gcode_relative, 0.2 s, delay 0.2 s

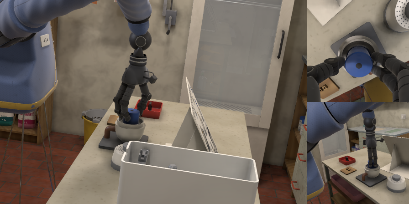R 511 -167 904, 0 0 -100, -62 -79 0, 54, tips 0 -38 176, 15 38 178, -15 38 178. Camera 623 -1886 1493, -2 95 -30, 99 6 11

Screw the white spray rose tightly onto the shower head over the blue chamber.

G91 G1 X0.4 Y0.2 Z10.2 A0.0 B0.0 C0.0 S65.3
